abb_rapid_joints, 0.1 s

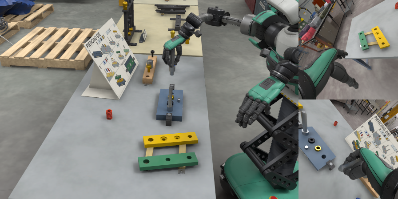R joints 103 60 -79 112 -114 78 -127, 567 -210 141, -1 0 -100, 100 -1 -1, 12, tips 15 31 124, 24 58 125, 6 59 125, -10 43 56, -22 42 51. L joints 101 87 -64 114 77 -83 37, 499 396 214, 0 0 -100, -98 -19 0, 96, tips 15 12 123, 21 -106 124, 4 -106 125, -13 -107 122, -28 -104 102. Torso joints 174. Base. Camera 1046 1140 782, -22 -83 -51, -97 26 0
T_ROB_R: MoveAbsJ [103.5,59.9,-79.2,111.6,-114.2,78.2,-127.0], vmax, fine, tool0;
T_ROB_R: g_MoveTo 12.1;
T_ROB_R: Set_thumb [14.6,31.2,124.0];
T_ROB_R: Set_index [23.5,57.6,125.4];
T_ROB_R: Set_middle [6.2,59.1,125.3];
T_ROB_R: Set_ring [-10.1,43.1,55.8];
T_ROB_R: Set_little [-21.9,42.1,50.6];
T_ROB_L: MoveAbsJ [101.0,86.6,-63.7,113.6,77.1,-83.3,36.8], vmax, fine, tool0;
T_ROB_L: g_MoveTo 96.0;
T_ROB_L: Set_thumb [15.1,12.0,123.1];
T_ROB_L: Set_index [21.1,-105.7,124.2];
T_ROB_L: Set_middle [4.0,-106.2,125.3];
T_ROB_L: Set_ring [-12.5,-106.9,121.6];
T_ROB_L: Set_little [-28.1,-104.4,102.2];
Set_torso [174.3];
Set_base [0.0,0.0,0.0];

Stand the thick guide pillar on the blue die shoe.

T_ROB_R: MoveAbsJ [104.0,51.5,-79.7,107.3,-114.9,78.7,-126.2], vmax, fine, tool0;
T_ROB_R: g_MoveTo 0.2;
T_ROB_R: Set_thumb [17.7,56.8,114.3];
T_ROB_R: Set_index [20.9,44.2,120.1];
T_ROB_R: Set_middle [5.4,46.7,119.5];
T_ROB_R: Set_ring [-10.0,42.7,55.8];
T_ROB_R: Set_little [-21.3,41.3,51.2];
T_ROB_L: MoveAbsJ [101.0,86.7,-63.7,113.7,77.2,-83.3,36.8], vmax, fine, tool0;
Set_base [-0.1,-0.1,0.0];
